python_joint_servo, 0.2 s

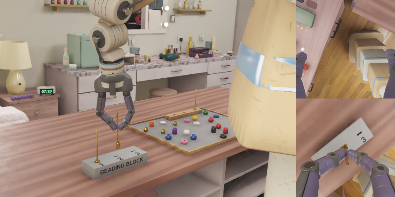R joints 98 2 -122 75 -73 11 -40, 427 -182 115, 0 -21 -98, -93 -37 8, 0, tips 0 -7 146, 0 8 146. L joints 124 24 -122 79 -80 33 -131, 454 282 307, 0 0 -100, 0 -100 0, 126, tips 0 75 146, 0 -74 147. Torso joints 632. Base. Camera 55 604 410, 33 -91 -25, -93 -35 4
right.servo_j([1.705, 0.042, -2.125, 1.317, -1.273, 0.193, -0.699])
right.gripper.move(0.000)
right.move_thumb(0.000, -0.007, 0.146)
right.move_index(0.000, 0.008, 0.146)
left.servo_j([2.163, 0.412, -2.127, 1.370, -1.398, 0.578, -2.285])
left.gripper.move(0.126)
left.move_thumb(0.000, 0.075, 0.146)
left.move_index(0.000, -0.074, 0.147)
torso.move(0.632)
base.move(0.000, 0.000, 0.000)

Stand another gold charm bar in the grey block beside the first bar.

right.servo_j([1.686, 0.007, -2.130, 1.271, -1.266, 0.196, -0.702])
right.gripper.move(0.001)
right.move_thumb(0.000, -0.002, 0.144)
right.move_index(0.000, -0.001, 0.142)
base.move(0.000, 0.000, 0.001)
